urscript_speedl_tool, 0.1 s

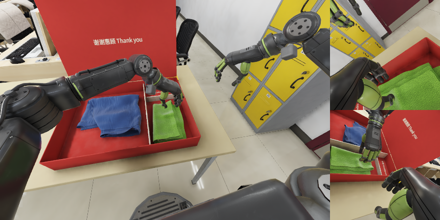R 240 299 414, -6 100 2, -89 -6 45, 44, tips 14 18 124, 21 77 125, 4 77 125, -13 77 122, -27 79 109. L 27 408 388, 1 100 -1, -98 1 -21, 34, tips 15 -22 124, 21 -72 125, 4 -72 125, -12 -72 121, -27 -74 109. Base. Head -16 49. Camera 522, 0 75 66, 100 0 0

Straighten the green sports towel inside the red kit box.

speedl(in_tool([-0.031, -0.082, -0.006, -0.05, -0.04, 0.44]), a=5) # right
rq_move(137) # right
set_thumb([0.000, 0.000, 0.000]) # right
set_index([0.000, 0.000, 0.000]) # right
set_middle([0.000, 0.000, 0.000]) # right
set_ring([0.000, 0.000, 0.000]) # right
set_little([0.000, 0.000, 0.000]) # right
speedl(in_tool([-0.016, -0.024, 0.117, 0.00, 0.00, 0.00]), a=5) # left
rq_move(164) # left
set_thumb([0.000, 0.000, 0.000]) # left
set_index([0.000, 0.000, 0.000]) # left
set_middle([0.000, 0.000, 0.000]) # left
set_ring([0.000, 0.000, 0.000]) # left
set_little([0.000, 0.000, 0.000]) # left
set_base([0.000, 0.000, 0.00])
set_head([0.00, 0.00])
